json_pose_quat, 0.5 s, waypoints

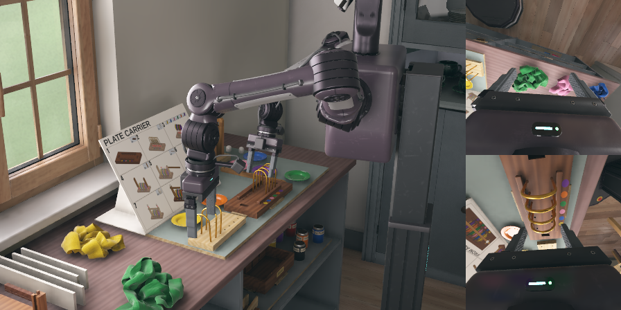R 397 -206 116, 7 31 -95, -98 21 0, 71. L 332 506 285, 0 0 -100, 0 100 0, 110. Base. Camera -159 1765 973, 29 -88 -36, -95 -32 0
{"right": {"position": [0.397, -0.206, 0.116], "rotation": [0.124, -0.621, 0.767, 0.099], "gripper": 0.071}, "left": {"position": [0.332, 0.506, 0.285], "rotation": [0.001, 0.001, -1.000, 0.001], "gripper": 0.110}, "base": [0.000, 0.000, 0.000]}

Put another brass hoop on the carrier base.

{"right": {"position": [0.411, -0.134, 0.149], "rotation": [0.124, -0.624, 0.765, 0.100]}}
